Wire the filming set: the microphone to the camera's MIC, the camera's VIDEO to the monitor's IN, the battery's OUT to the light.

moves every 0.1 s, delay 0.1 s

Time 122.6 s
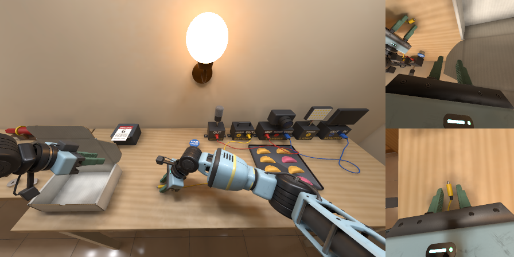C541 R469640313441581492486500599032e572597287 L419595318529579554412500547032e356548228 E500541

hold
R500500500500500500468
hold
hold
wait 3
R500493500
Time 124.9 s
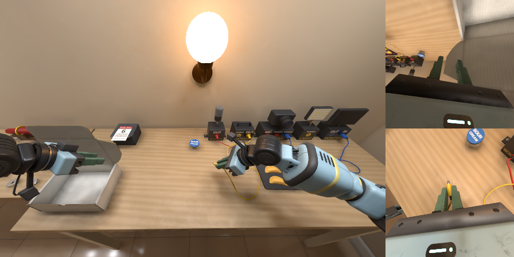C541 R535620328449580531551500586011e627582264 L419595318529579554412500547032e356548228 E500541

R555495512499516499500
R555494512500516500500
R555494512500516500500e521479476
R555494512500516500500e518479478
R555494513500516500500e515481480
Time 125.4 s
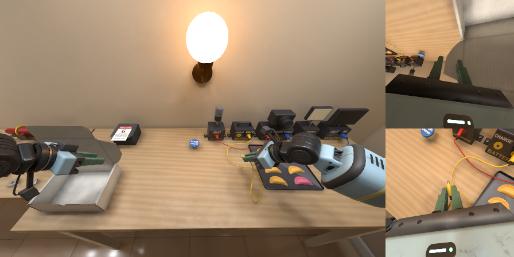C541 R565617335460580544575500566011e638572251 L419595318529579554412500547032e356548228 E500541

R555494512500516500500
R555494511500516499500
R556494511500516499500
R556494511500516500500
R556494511500516500500
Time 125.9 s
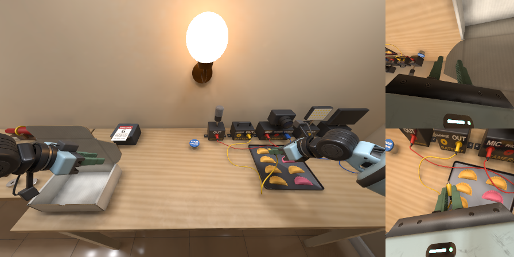C541 R595614341476581554591500541011e644564242 L419595318529579554412500547032e356548228 E500541

R556494511500516500500
R556494511500517500500
R555494511500516500500
R552494510500515499500
R544495508500513499500
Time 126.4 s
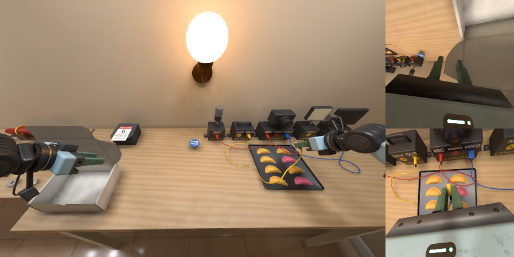C541 R625610347493581559599501512011e645561239 L419595318529579554412500547032e356548228 E500541

R532496506500509500500
R519498504500506500500
R507499501
hold
hold
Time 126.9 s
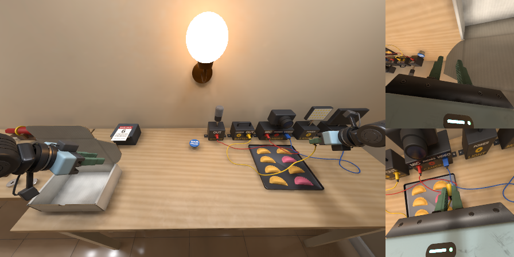C541 R638609349500581559600500499011e645561240 L419595318529579554412500547032e356548228 E500541

hold
B500498500
B500494500
B500489500
B499483500
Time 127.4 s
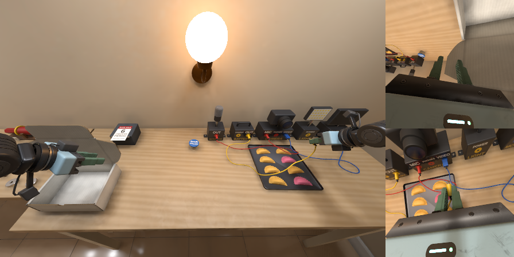C541 R638609349501581559600500499011e646561240 L419595318529579554412500547032e356548228 E500541

B499477500
B499472500
B499469500
B499467500
B499465500
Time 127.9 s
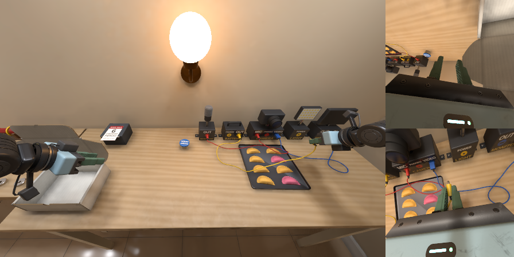C541 R638609349500581559600500499011e645561240 L419595318529579554412500547032e356548228 E500541

B499465500
B499466500
B499468499
B499470499
B499474500
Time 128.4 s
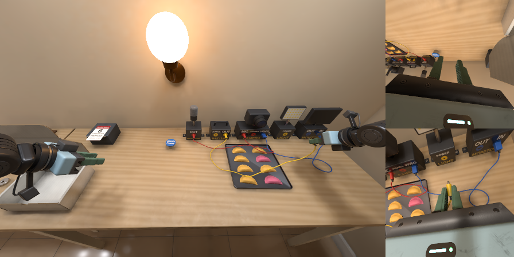C541 R637609349500581559600500499011e645561240 L419595318529579554412500547032e356548228 E500541

B499479500
B500484500
B500490500
hold
hold
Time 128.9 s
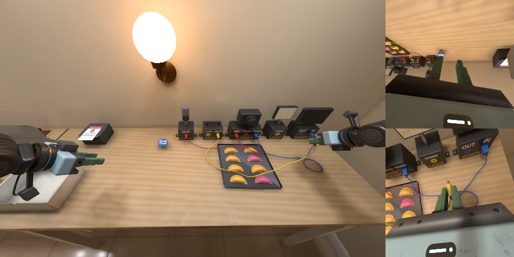C541 R637609349500581559600500499011e645561240 L419594318529579554412500547032e355548228 E500541

hold
hold
hold
hold
hold
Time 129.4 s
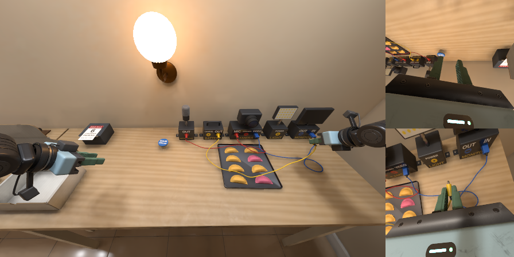C541 R637609349500581559600500499011e645561240 L419594318529579554412500547032e356548228 E500541

R499506507
R499513514
R498521522
R498525527
R498526528
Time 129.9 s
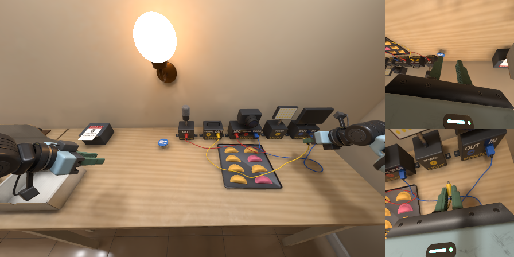C541 R637617358500581559600500500011e641568248 L419595318529579554412500547032e356548228 E500541

R498523526
R498518520
R499511513
R500505506
hold
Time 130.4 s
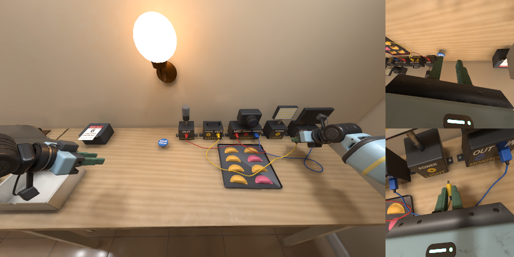C541 R636626367500581559600500500011e634575258 L419595318529579554412500547032e356548228 E500541

hold
hold
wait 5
R501500500
hold
hold
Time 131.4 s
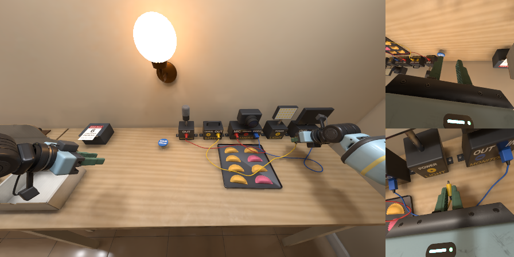C541 R636626367500581559600500499011e634575258 L419595318529579554412500547032e356548228 E500541

hold
hold
R493503505500499500500
R486506509
R480509512
R478509514500499500500
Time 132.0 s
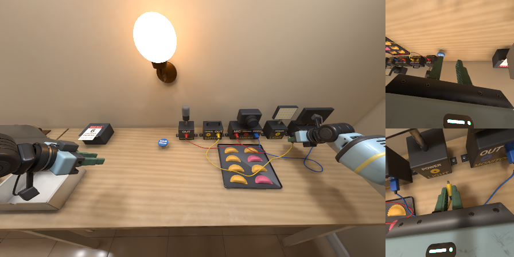C541 R631628370500581559600500500011e632577261 L419595318529579554412500547032e356548228 E500541

R483507513
R490504511
R495503510
R497502509
R499500506
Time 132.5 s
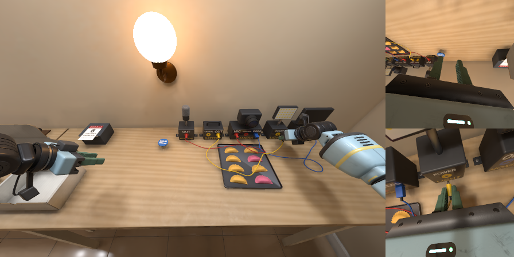C541 R625630377499581559600500501011e626579267 L419595318529579554412500547032e356548228 E500541

hold
R500500501
hold
R500500500
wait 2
R500500504
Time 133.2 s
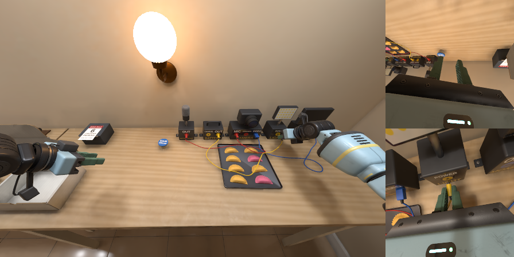C541 R626630377499581559600500501011e626579268 L419595318529579554412500547032e356548228 E500541

R500500507
R499500508
R500500508
hold
hold
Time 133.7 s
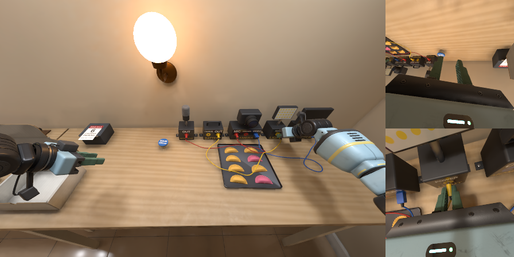C541 R626630380499581558600500501011e623579272 L419594318529579554412500547032e356548228 E500541

hold
R500500509
R500500512
R500500511
hold
